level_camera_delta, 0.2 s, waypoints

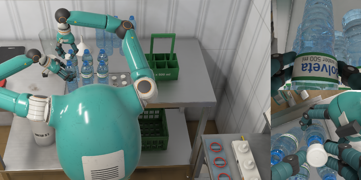R -316 1108 1339, -1 100 -1, -97 -1 24, 23, tips 0 -20 145, 12 19 146, -12 20 146. L -317 1233 1338, 65 72 25, -38 1 93, 51, tips 0 34 145, 12 -34 146, -12 -33 147. Base. Camera 1384, 2 71 70, 100 -3 0

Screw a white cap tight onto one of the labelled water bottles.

R502524500500501500485t500513495i500492497m500490497 L500501500501500499486t500486497i500512498m500511498 B499500500
